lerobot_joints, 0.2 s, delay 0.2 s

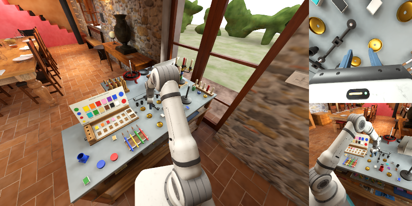R joints -7 46 87 0 47 -72, 668 72 83, 0 0 -100, -98 20 0, 44. Torso joints 448. Base. Camera 5 138 745, 72 -11 -68, -15 -99 0
{"j1.pos": -6.8, "j2.pos": 46.0, "j3.pos": 86.7, "j4.pos": 0.0, "j5.pos": 47.0, "j6.pos": -71.8, "grip.pos": 40, "t1.pos": 448.4, "forward.pos": 0.0, "left.pos": 0.0, "turn_left.pos": 0.0}

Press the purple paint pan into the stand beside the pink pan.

{"j1.pos": 2.4, "j2.pos": 47.9, "j3.pos": 83.0, "j4.pos": -0.4, "j5.pos": 48.9, "j6.pos": -95.0, "grip.pos": 40, "t1.pos": 448.4, "forward.pos": 0.0, "left.pos": 0.0, "turn_left.pos": 0.0}
